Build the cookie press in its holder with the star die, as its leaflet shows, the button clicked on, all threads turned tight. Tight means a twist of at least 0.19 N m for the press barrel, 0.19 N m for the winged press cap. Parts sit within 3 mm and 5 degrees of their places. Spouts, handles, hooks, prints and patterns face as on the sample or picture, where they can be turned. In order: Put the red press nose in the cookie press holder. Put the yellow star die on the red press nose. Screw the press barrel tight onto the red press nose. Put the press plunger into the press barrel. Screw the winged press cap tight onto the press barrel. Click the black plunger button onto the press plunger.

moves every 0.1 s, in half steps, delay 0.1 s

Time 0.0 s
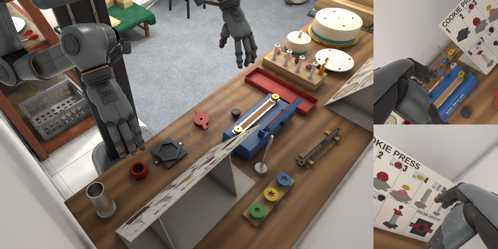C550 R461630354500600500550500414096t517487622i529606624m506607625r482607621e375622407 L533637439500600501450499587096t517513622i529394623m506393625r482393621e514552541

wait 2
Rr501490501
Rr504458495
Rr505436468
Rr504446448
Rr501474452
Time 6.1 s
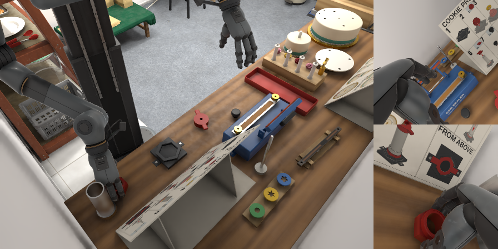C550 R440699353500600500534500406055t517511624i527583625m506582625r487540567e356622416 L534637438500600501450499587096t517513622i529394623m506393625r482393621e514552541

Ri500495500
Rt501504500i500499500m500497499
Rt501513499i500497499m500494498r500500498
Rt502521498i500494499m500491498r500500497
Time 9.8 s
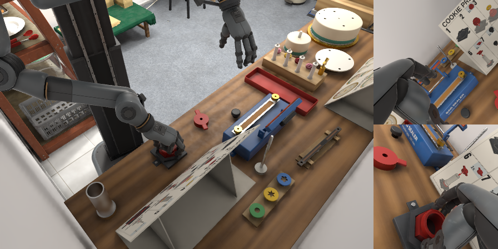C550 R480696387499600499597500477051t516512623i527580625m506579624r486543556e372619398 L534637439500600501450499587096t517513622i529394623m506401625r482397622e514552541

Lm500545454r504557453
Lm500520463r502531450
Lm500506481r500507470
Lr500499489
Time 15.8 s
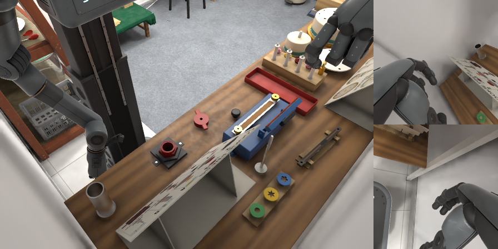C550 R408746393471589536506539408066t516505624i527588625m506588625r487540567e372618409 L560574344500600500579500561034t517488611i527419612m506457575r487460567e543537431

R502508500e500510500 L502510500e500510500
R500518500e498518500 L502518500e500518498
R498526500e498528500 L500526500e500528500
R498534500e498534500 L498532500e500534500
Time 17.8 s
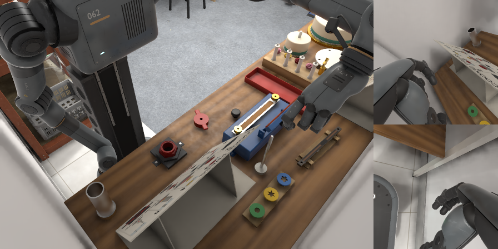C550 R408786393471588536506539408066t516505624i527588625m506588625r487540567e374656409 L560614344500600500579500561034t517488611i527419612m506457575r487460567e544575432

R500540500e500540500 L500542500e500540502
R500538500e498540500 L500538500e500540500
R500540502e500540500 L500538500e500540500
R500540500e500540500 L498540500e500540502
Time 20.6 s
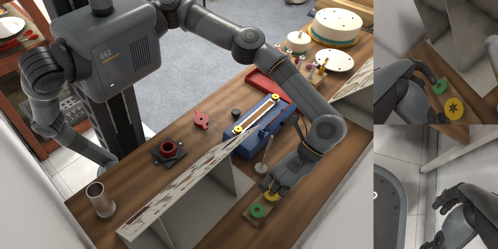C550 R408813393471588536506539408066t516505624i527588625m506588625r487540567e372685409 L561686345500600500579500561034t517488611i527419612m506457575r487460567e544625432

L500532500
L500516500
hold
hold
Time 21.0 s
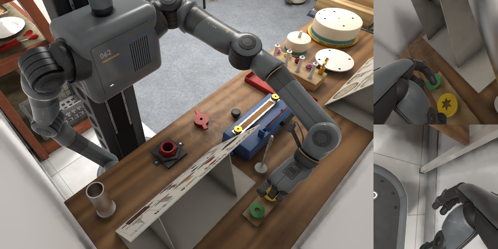C550 R408813393471588536506539408066t516505624i527588625m506588625r487540567e372685409 L561692345500600500579500561034t517488611i527419612m506457575r487460567e542629430

L500514500
L502530500498498500500
L500534498
L502528498
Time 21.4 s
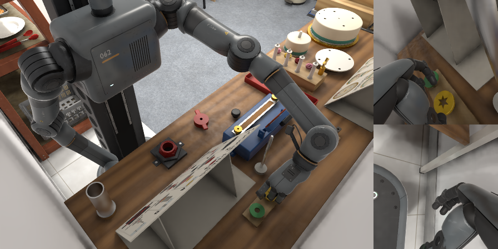C550 R408813393471588536506539408066t516505624i527588625m506588625r487540567e372685409 L562696345500600499579501562034t517488611i527419612m506457575r487460567e541631430

L500522500
L498514500
L500506500
hold
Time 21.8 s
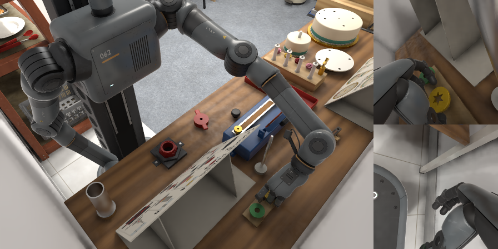C550 R408813393471588536506539408066t516505624i527588625m506588625r487540567e372685409 L561700344500600499579501562034t517488611i527419612m506457575r487460567e539634428

hold
L500500500t500497497i500503497
Lt500495497i500505497
Li500505497
Lt500496499i500504499
Lt500495500i500505500
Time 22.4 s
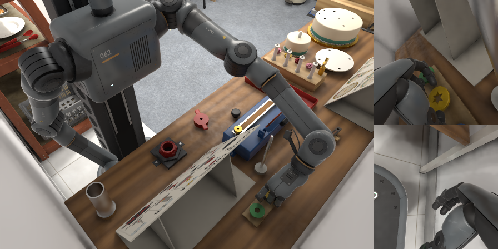C550 R408813393471588536506539408066t516505624i527588625m506588625r487540567e372685409 L562700344500600499579501562028t517484608i527424609m506457575r487460567e539634428

Li500505500
Lt500496499i500505500
Lt500501499i500501499
Lt501498499i500503499m500500498r500500498
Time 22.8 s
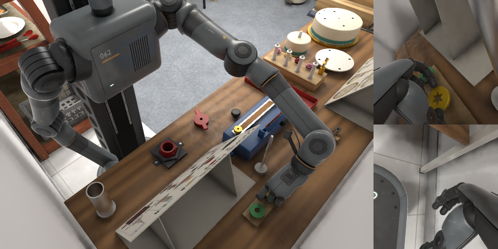C550 R408813393471588536506539408066t516505624i527588625m506588625r487540567e372685409 L562700344500600499579501562023t517481608i526427609m506457575r487460567e539634428

Lt501496499i500504498m500500497r500500497
L500498500
L500488500t501495499i500505499m500500497r500500497
L500474500m500500497r500500497
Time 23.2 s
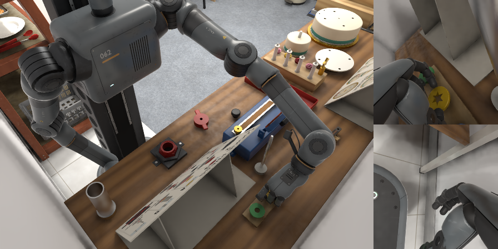C550 R408813393471588536506539408066t516505624i527588625m506588625r487540567e372685409 L562700344500600499579501562023t517481608i526427609m506457572r487460565e539634428

L500452502m500500497
L500432502m500500497r500500497
L498408500
L498390500m500500497r500500497
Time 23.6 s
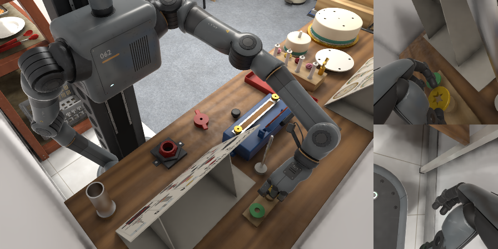C550 R408813393471588536506539408066t516505624i527588625m506588625r487540567e372685409 L562690344500600499579500562023t517481608i526427609m506456569r487460561e543629431

L498384500
L498384502m500500497r500499497
L498384502
L494384503
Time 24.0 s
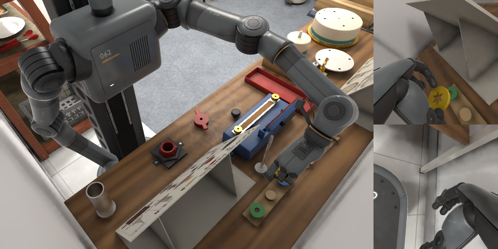C550 R408813393471588536506539408066t516505624i527588625m506588625r487540567e372685409 L561665344500600499579500562023t517481608i526427609m506456566r487459558e546616434

L483386508502500500500m500499498r500499499
L471390515
L452402527e510440543
L433416537500502500500e516448557
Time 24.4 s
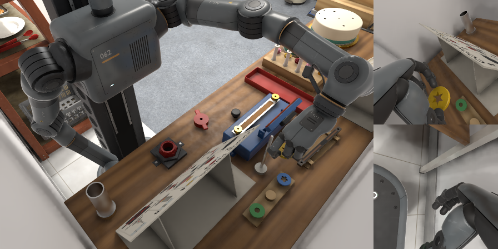C550 R408813393471588536506539408066t516505624i527588625m506588625r487540567e372685409 L558640346500600500579500562023t517481608i526427609m506456564r487458557e547604437

L416440547e519462566
L407462552e517470571
L401486552
L397506555
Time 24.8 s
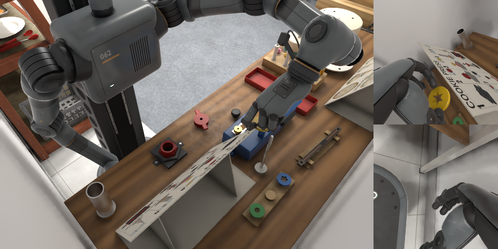C550 R408813393471589536506539408066t516505624i527588625m506588625r487540567e372685410 L541626355501600500579499561023t517481608i526427609m506455563r487458556e550594451

L399524554
L403536552500502502500
L406548550
L410558547
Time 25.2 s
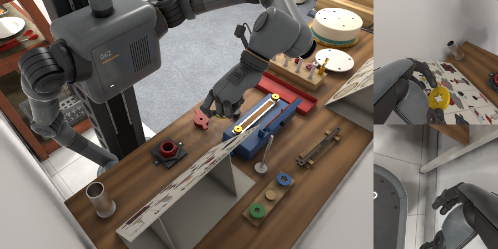C550 R408813393471588536506539408066t516505624i527588625m506588625r487540567e372686410 L518630367501600499579500561023t517481608i526427609m506455563r487458556e552593464

L416568545
L422574542
L427582537
L433588535
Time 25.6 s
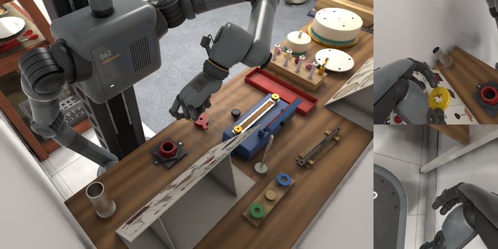C550 R408813393471588536506539408066t516505624i527588625m506588625r487540567e372686410 L499644377501600499579500561023t517481608i526427609m506455563r487458556e553595469

L443594532e503520488
L450600527e504522481
L460604522500502500500e503530472
L470604517e503534470
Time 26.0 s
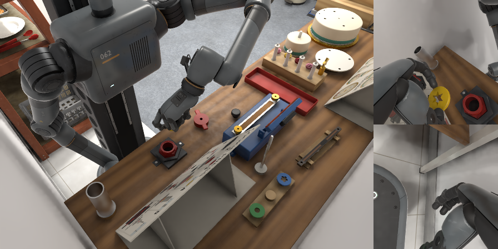C550 R408813393471588536506539408066t516505624i527588625m506588625r487540567e372685410 L486665384500600499579500561023t517481608i526427609m506455563r487458556e554600467

L481592510
L490574505
R500500500 L496552502
L498532500
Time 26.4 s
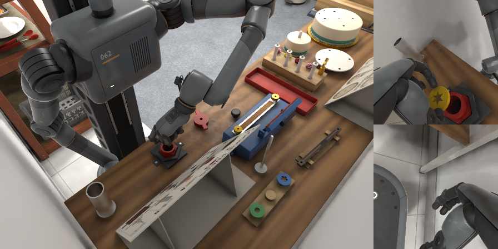C550 R408813393471588536506539408066t516505624i527588625m506588625r487540567e372686410 L481685386500600500580500560023t517481608i526427609m506455563r487458556e555607461

L500516500
hold
hold
hold
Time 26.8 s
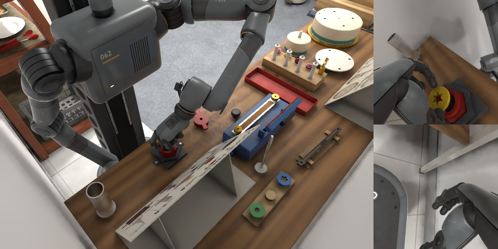C550 R408813393471588536506539408066t516505624i527588625m506588625r487540567e372686410 L481690386500600500580500560023t517481608i526427609m506455563r487458556e555609459

hold
L500512502498498502500
L498526502498496504500
L498526502498498504500
L498520500
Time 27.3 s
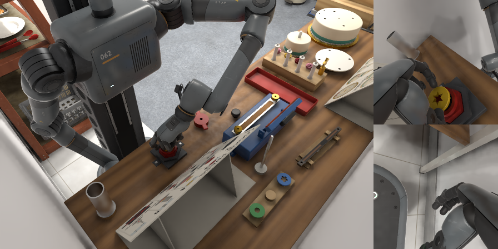C550 R408813393471588536506539408066t516505624i527588625m506588625r487540567e372686410 L480693387498600499579502561023t517481608i526427609m506455563r487458556e555611460

L500510500
hold
hold
L502502502506498501500
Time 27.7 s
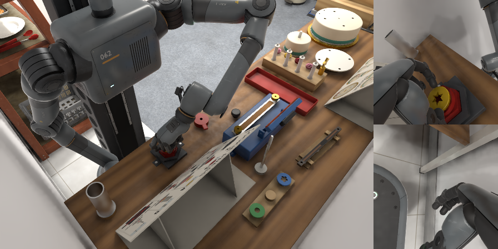C550 R408813393471588536506539408066t516505624i527588625m506588625r487540567e372686410 L480695387498600498579503561023t517481608i526428609m506455563r487458556e555613460

L502502502511496505500
L500500500508498503500
L498500500
L498502500
